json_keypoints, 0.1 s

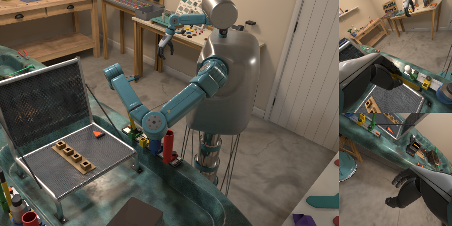R 363 -459 249, -24 -20 -95, 73 61 -31, 43, tips 15 18 125, 24 76 126, 6 76 125. L 413 197 280, -26 -6 -96, -53 84 9, 6, tips 15 -35 124, 25 -55 126, 7 -58 125. Base. Camera -17 1386 1066, 15 -82 -55, -97 -22 6
{"right": {"points": [391.8, -434.6, 363.3, 340.3, -478.0, 259.1, 386.0, -439.8, 239.5], "thumb": [14.9, 18.0, 124.6], "index": [23.9, 75.6, 125.6], "middle": [5.9, 75.9, 125.1]}, "left": {"points": [444.5, 204.3, 395.3, 405.8, 208.3, 281.0, 419.9, 186.1, 278.5], "thumb": [14.9, -35.0, 124.3], "index": [24.6, -55.1, 125.9], "middle": [7.0, -57.6, 125.2]}, "base": [0.0, 0.0, 0.000]}

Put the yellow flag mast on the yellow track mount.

{"right": {"points": [391.8, -434.5, 363.2, 340.4, -478.0, 259.1, 386.0, -439.8, 239.5], "thumb": [14.8, 18.2, 124.5], "index": [23.6, 76.2, 125.6], "middle": [5.9, 76.0, 125.0]}, "left": {"points": [429.8, 183.5, 366.3, 389.7, 181.3, 252.8, 400.5, 164.6, 251.1], "thumb": [18.7, -56.9, 116.3], "index": [21.2, -43.1, 120.9], "middle": [6.1, -47.7, 120.4]}, "base": [0.2, 0.1, 0.000]}
